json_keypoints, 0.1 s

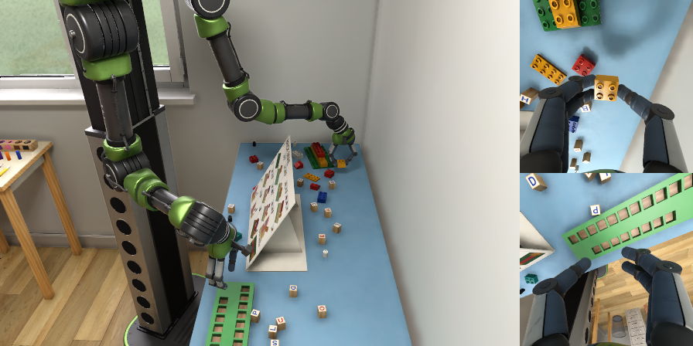R 358 -266 907, 0 0 -100, 0 -100 0, 43, tips 0 -31 145, 12 30 147, -12 30 147. L 450 551 816, 0 0 -100, 94 35 0, 25, tips 0 21 144, 12 -21 146, -12 -21 147. Base. Camera 783 -926 1693, -37 77 -53, 91 41 -3
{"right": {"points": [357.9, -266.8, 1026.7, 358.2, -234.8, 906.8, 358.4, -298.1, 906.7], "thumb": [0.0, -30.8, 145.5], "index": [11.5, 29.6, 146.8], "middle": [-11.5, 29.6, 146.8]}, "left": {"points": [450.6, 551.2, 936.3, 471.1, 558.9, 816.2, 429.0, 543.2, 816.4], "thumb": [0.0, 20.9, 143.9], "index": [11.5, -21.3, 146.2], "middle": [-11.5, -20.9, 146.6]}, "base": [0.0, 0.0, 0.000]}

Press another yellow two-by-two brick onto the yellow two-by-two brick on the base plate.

{"right": {"points": [357.9, -266.5, 1026.8, 358.1, -234.2, 906.8, 358.4, -298.5, 906.7], "thumb": [0.0, -31.1, 145.5], "index": [11.5, 30.5, 147.0], "middle": [-11.5, 30.5, 147.0]}, "left": {"points": [395.9, 590.9, 948.5, 405.3, 596.5, 828.0, 379.1, 582.2, 829.0], "thumb": [0.0, -9.2, 128.9], "index": [11.5, 4.7, 135.3], "middle": [-11.5, 7.1, 134.6]}}
